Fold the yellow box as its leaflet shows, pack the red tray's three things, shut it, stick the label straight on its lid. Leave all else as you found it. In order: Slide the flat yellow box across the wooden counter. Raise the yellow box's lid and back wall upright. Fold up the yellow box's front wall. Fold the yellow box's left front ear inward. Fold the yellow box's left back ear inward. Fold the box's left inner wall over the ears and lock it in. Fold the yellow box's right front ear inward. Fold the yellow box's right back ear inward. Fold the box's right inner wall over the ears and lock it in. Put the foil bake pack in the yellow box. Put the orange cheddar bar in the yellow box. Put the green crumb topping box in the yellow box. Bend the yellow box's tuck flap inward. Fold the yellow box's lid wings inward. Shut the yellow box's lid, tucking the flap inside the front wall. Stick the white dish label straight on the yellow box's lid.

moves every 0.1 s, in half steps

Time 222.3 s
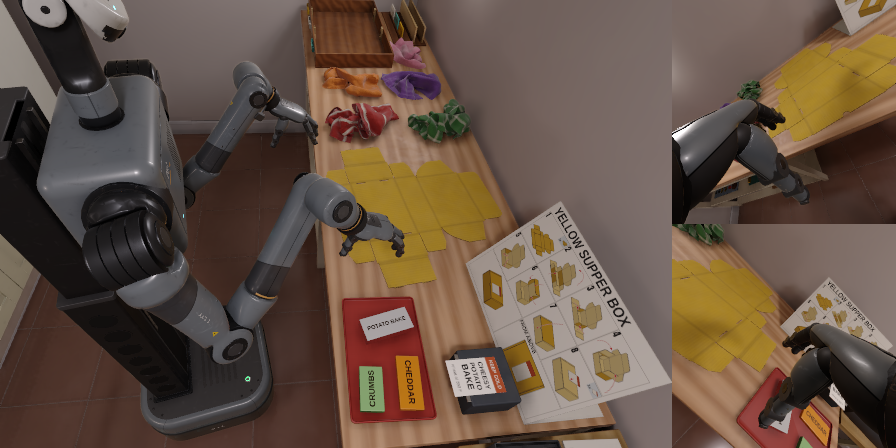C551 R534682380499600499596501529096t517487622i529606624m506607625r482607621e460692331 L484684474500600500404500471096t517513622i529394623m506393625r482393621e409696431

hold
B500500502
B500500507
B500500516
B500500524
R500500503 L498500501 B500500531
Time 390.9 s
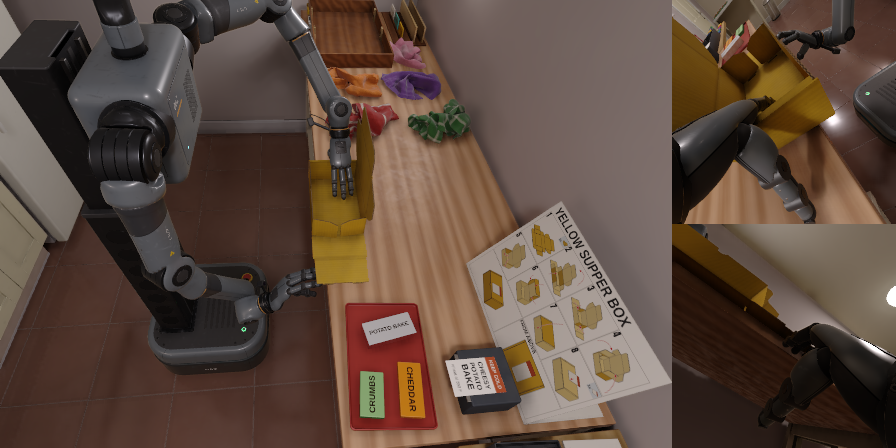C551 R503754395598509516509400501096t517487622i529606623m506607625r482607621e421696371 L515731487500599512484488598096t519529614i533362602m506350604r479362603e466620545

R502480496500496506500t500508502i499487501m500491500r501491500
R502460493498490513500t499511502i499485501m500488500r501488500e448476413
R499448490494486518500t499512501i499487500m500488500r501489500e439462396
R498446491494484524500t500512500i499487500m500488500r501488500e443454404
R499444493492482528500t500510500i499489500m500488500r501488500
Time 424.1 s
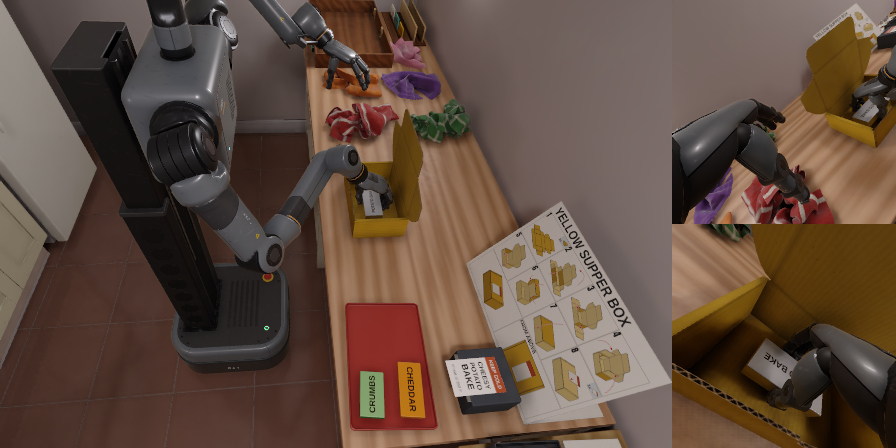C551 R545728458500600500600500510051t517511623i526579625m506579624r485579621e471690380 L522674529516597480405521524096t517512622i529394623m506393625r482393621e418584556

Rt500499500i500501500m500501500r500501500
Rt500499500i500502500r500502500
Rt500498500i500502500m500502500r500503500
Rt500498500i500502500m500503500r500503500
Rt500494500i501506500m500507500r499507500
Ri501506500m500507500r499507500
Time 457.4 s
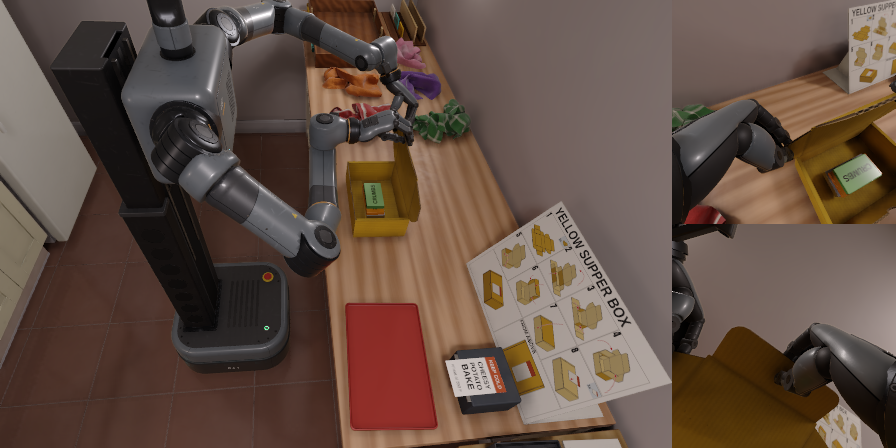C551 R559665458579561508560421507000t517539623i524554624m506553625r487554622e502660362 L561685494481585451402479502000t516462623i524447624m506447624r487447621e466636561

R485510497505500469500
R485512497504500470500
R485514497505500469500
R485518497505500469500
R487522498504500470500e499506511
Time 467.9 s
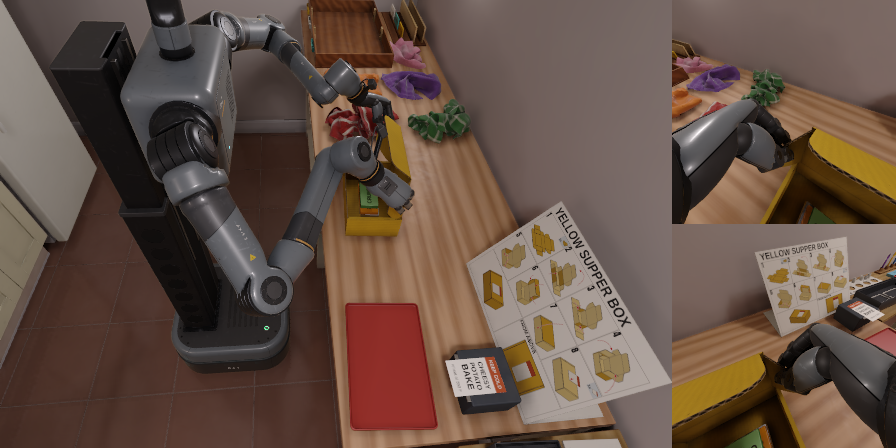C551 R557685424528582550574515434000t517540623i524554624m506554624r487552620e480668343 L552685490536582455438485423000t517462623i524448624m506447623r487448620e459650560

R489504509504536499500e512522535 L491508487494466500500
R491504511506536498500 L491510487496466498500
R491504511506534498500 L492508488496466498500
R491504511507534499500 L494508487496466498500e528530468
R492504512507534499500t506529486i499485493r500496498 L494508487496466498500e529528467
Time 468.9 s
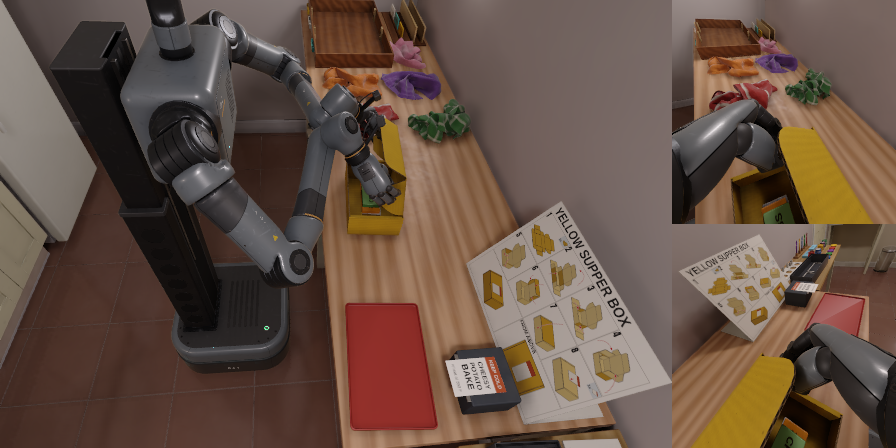C551 R553687430559575529522520404000t517540623i524555624m506555625r487553620e489674362 L549686485563575481495480402000t517461623i524447624m506447623r487447620e472666542

R483514499506514482500e526458469 L482516492500490482500e477530488
R471520494506502473500e470520481 L472524495502500472500e450538501
R466522495504496470500e443546483 L466526498504504468500e441534509
R469524495502494469500e432550485 L467528499504506468500e437528510
R475528495502494466500e423550487 L472530498505506469500e434526507
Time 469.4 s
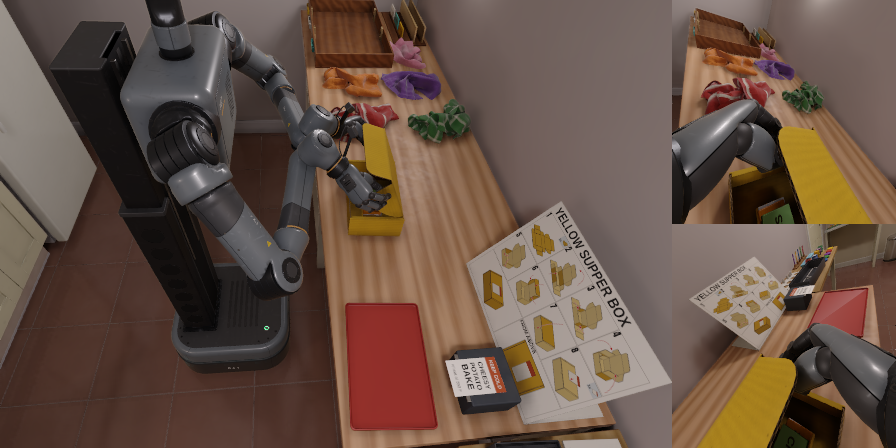C551 R546691428577557530526515405000t517540623i524554624m506555624r487554621e484676356 L542691484581556482490484402000t516461623i524448624m506447623r487447620e460674542

R478530496502496466500e414552492 L476532497505506469500e428534496
R478534496504496468500e398556501 L478534496505506466500e407550478
R479530497503496473500e402548506 L478530496505504472500e406550468
R487518498503498485500e441526506 L485518497503502485500e443528478
R497508500 Le481508493
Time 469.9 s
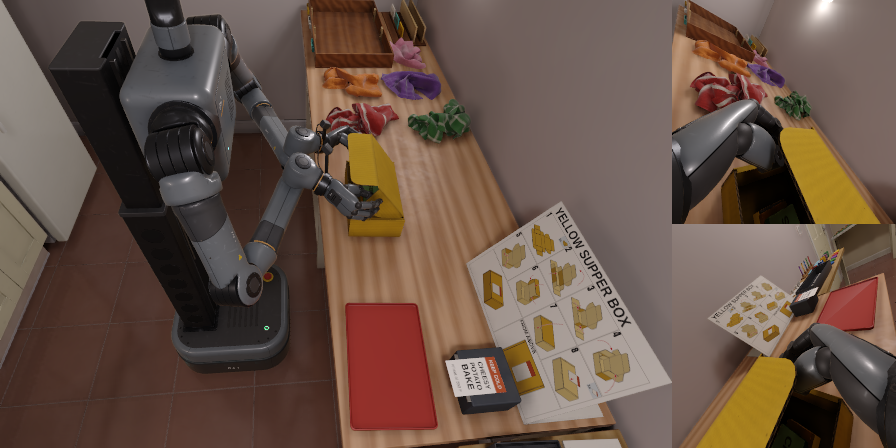C551 R542695428587537532531510405000t517540623i524554624m506555625r487554621e463687357 L537695484591537482484490402000t516461623i524447624m506447623r487447620e441684538

hold
hold
hold
Rt504523490i499488495m500492497r500496498
Rt501509497i500496498m500497499r500499499 Li499516492
Rt500499500i500501500m500501500r500501500
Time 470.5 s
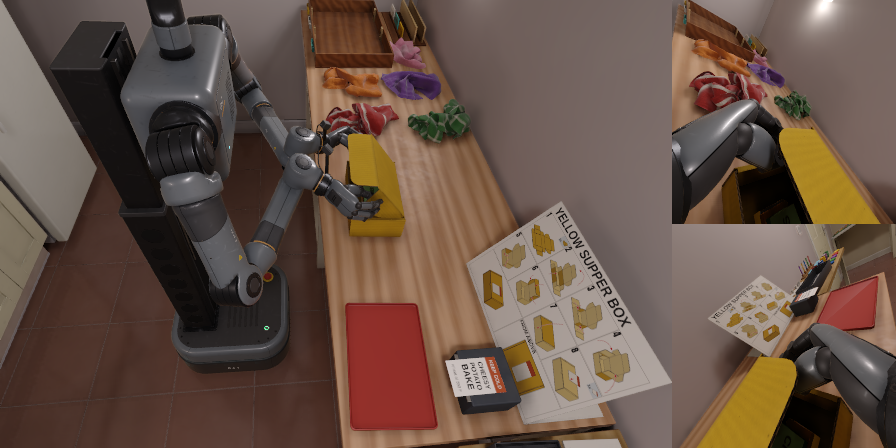C551 R542696428587537532531510405000t517539623i524555624m506555625r487554620e462687357 L538696484591537482484490402000t516461623i524448624m506447623r487447620e440684538

Rt500499500i500501500m500501500r500501500
Rt500498500i500502500m500502500r500502500
Rt500498500i500502500m500502500r500502500
Rt500495500i500505500m500505500r500505500
Rt500491500i501511500m500509500r499508500
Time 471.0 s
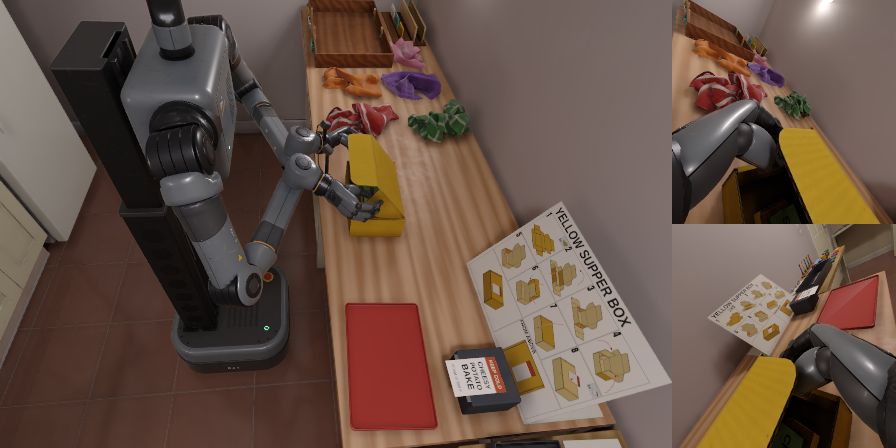C551 R542696428587537533531510406006t517536624i525558624m506559625r486558621e462687357 L538696484591537482484490402000t517461623i524448624m506447623r487447620e440684538

Ri501509500m500511499r499508500
Rt500494500i500505500m500506500r499507500
Rm500501500
Rr500501500
hold
hold
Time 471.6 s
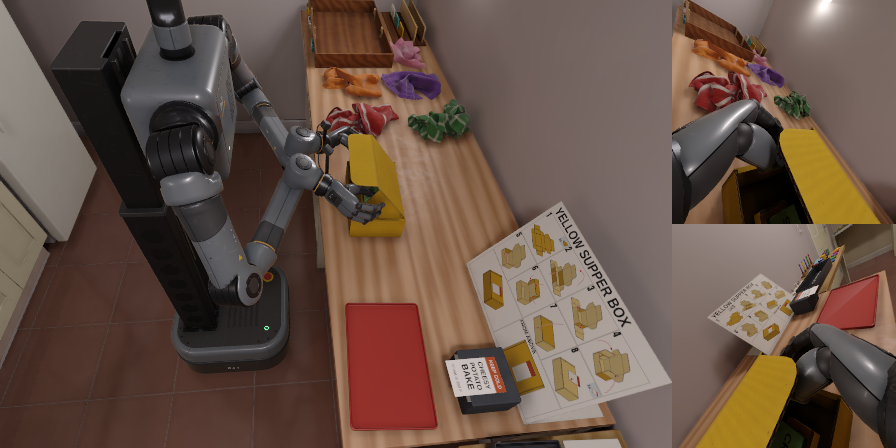C551 R542696428587537533531511406022t517528624i525566624m506566625r486566621e462687357 L538696484591537481484490402000t516461623i524448624m506447623r487447620e440684538

hold
hold
R465482493e454514502
R433462484e412522502
R436456466497498500500e401512490
R461462452496494501500e412498475
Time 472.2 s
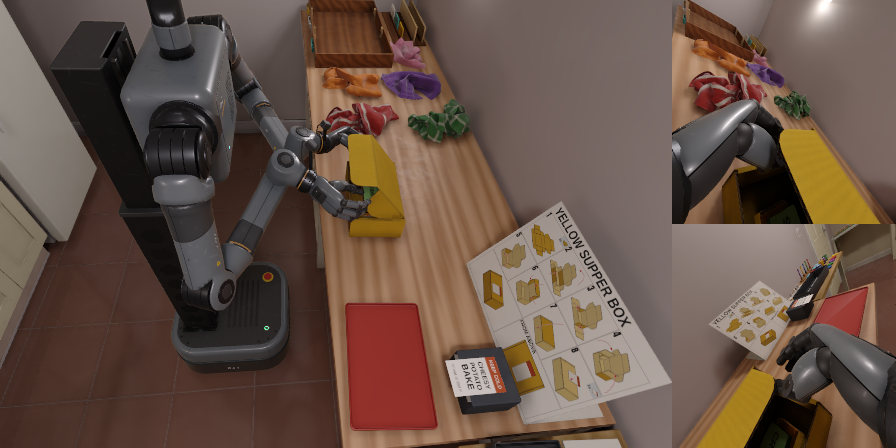C551 R531689423586538534533510406022t517528624i525566624m506566625r486566621e448690356 L538696484591537481484490402000t516462623i524448624m506447623r487447620e440684538

R501472449493486504500e443484459
R536478456490476506500e471474454
R561484466487466509500e496470453
R573486477484458512500
R578486483482456513500
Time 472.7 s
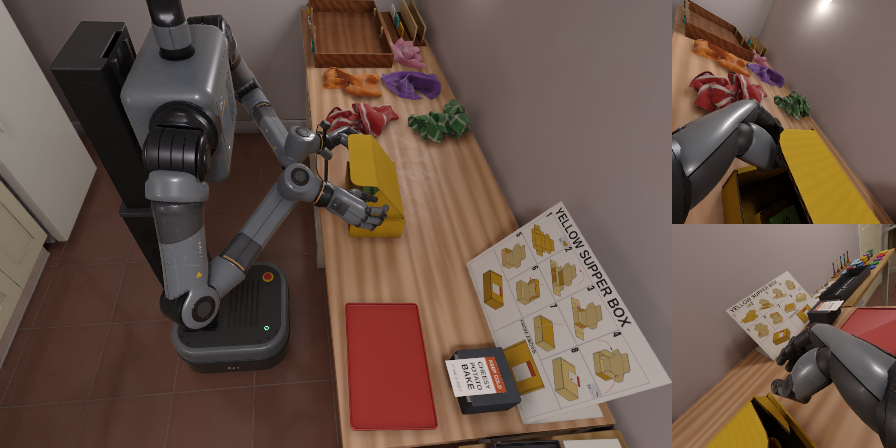C551 R543684414569550552559503419022t517528624i525566624m506566625r486566620e442683343 L538696484591537481484490402000t516462623i524448624m506447623r487447620e440684538

R579488484482456513500e561444439
R581488483483456514500e567432440
R579486484482456513500e572422446
R567484495481458511500e571422457
R549484511478460508500e567428471
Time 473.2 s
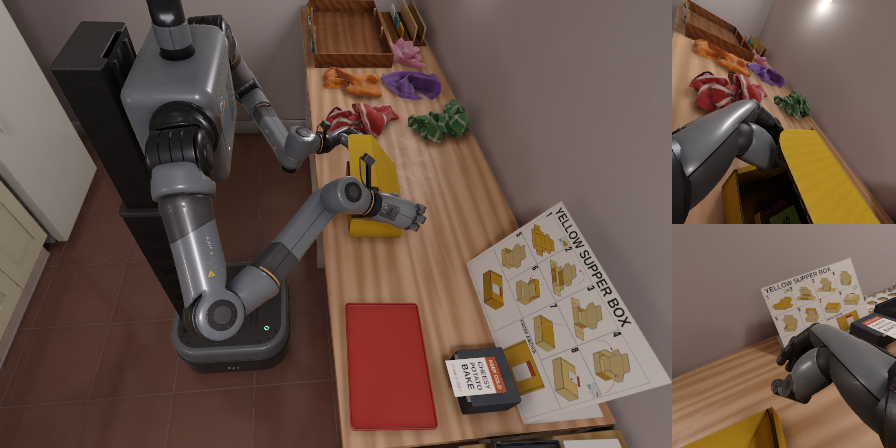C551 R561681412538567564586501449022t517528624i525566624m506566625r486566620e460665329 L538696484591537482484490402000t516462623i524448624m506447623r487447620e440684538

R517482535473462502500
R489482560469464498500
R467482579466466495500
R460480585465466493500
R457480588467466492500
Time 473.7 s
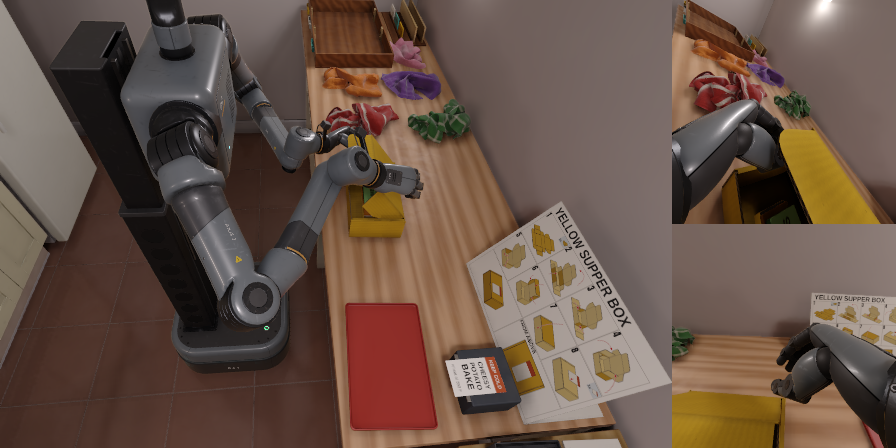C551 R555677430520584551598487482022t517528624i525566624m506566625r486566621e476656331 L538696484591537481484490402000t516462623i524448624m506447623r487447620e440683538

R455482589467466492500e571488542
R454482590467466492500e576484551
R457482588467466492500
R455480589465466493500
R454482587466466495500
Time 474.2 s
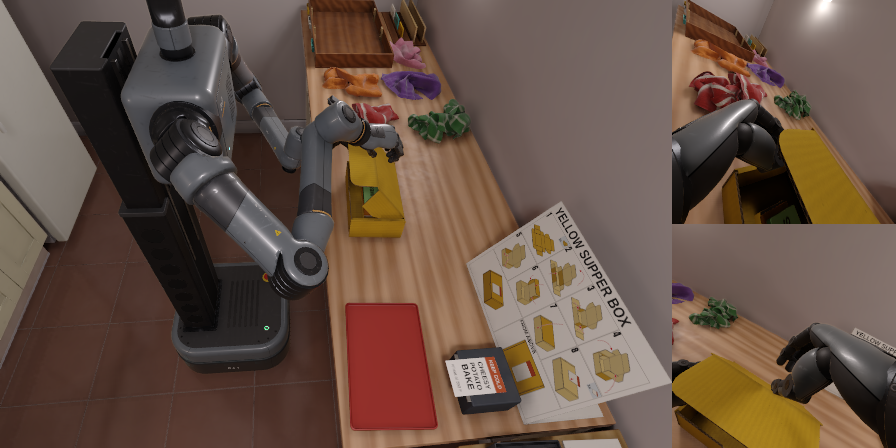C551 R543672453514595527596480519022t517528624i525566624m506566625r486566620e496653346 L538696484591537482484490402000t516462623i524448624m506447623r487447620e440684538

R453482589468466493500
R456484583469468492500e558468585
R474490549480480496500
R492496515
hold
